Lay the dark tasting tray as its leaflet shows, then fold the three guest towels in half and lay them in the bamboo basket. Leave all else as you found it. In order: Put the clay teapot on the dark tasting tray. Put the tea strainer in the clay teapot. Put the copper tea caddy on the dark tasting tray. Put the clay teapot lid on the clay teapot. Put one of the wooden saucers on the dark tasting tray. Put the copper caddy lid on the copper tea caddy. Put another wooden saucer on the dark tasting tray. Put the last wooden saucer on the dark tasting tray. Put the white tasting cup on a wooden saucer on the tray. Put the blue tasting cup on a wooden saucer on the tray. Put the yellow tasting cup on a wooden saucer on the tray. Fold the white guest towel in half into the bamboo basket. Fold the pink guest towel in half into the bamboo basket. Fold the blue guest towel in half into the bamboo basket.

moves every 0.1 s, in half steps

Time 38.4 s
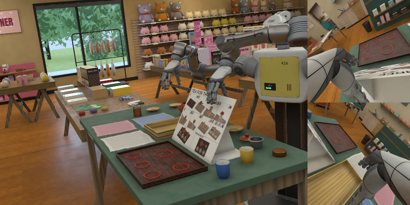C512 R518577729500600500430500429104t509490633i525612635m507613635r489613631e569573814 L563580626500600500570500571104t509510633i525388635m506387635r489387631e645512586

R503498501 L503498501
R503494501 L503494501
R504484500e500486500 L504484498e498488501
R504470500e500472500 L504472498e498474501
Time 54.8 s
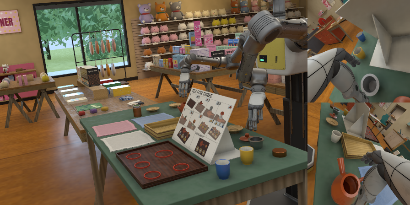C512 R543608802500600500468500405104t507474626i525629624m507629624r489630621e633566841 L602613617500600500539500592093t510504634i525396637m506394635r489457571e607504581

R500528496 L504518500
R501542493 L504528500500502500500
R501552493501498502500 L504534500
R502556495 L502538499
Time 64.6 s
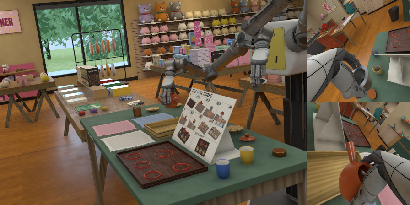C512 R511602740501600500456501410104t508486631i526614634m507612636r490608632e587576816 L604561605500600500543500590060t513486634i526411636m507409635r489453560e652464568

R469486437501504502500t495526504 L485448476500506500500t498490499
R470486435501504502500t495526504 L483448475500506500500t498490499
R476486445499504503500t495526504 L486456478500506500500t498490499
R485488461t495526504 L491468484t498490499
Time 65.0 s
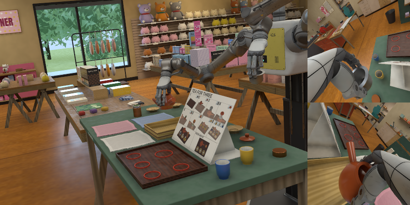C512 R505600728500600501454501411104t508486631i526614634m507612636r490608632e577577806 L600551600501600500547500588060t513486634i526411636m507409635r489453560e664463566

R491492480498502501500t495526504 L497482493501502502500t498490499
Rt495526504 Lt498490499
Rt495526504 Lt498490499
Rt495526504 L503498501t498490499
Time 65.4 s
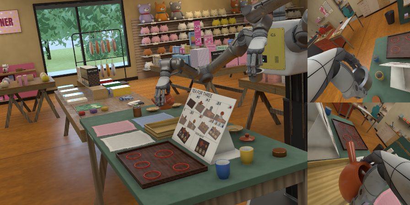C512 R504600726500600501453501412104t508486631i526614634m507612636r490608632e575577803 L599550599500600500547500588060t513486634i526411636m507409635r489453560e667463565

Rt495526504 L503498501t498490499
Rt495526504 Lt498490499
Rt495526504 Lt498490499
Rt494526504 Lt497490499
Rt494525504 Lt497490499
Rt494525504 Lt497490499
Rt494526504 Lt497490499
Rt494526504r500497500 Lt497490499
Rt494526504 Lt497490499 B501500500
Rt494526504 Lt497490499 B507500500
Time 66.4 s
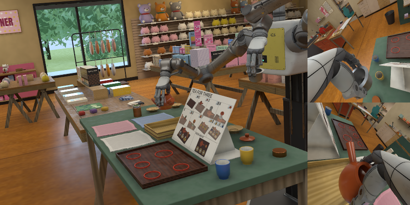C512 R504600726500600500453500412104t508485631i525614634m507612636r489608632e575577803 L599550600500600500547500588060t513486634i526411636m507409635r489453560e666463565

Rt494526504r501496501 L503500501t497490499 B517500500
Rt494525504r501495501 Lt497490499 B528500500
Rt494525504 Lt497490499 B538500500
R497500497t494525504r500496501 Lt497490499 B545499500
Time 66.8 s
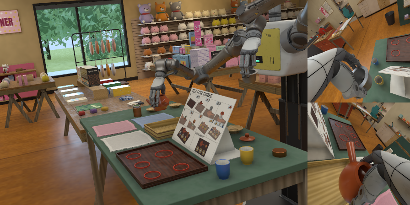C512 R494600722500600500453500412104t508485631i525614634m507612636r490608632e565577799 L589550596500600500547500588060t513486634i526411636m507409635r489453560e655463561

Rt494525504 Lt497490499 B548499499
Rt494525504 Lt496490499 B549500499
Rt494525504r500497500 Lt496490499 B546500500
Rt494525504 Lt496490499 B541500500
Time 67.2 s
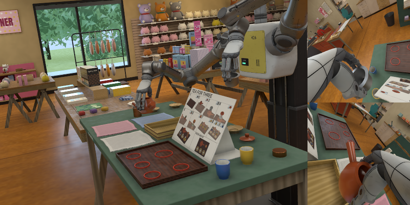C512 R476600715500600500453500412104t508485631i525614634m507612636r489608632e546577792 L571550589500600500547500588060t513486634i526411636m507409635r489453560e636463554

Rt494525504 Lt496490499m501506499 B533500500
Rt494525503r501496501 Lt496490499 B523500500
Rt494525503r501495501 Lt496490499 B512499500
Rt494525503 Lt496490499
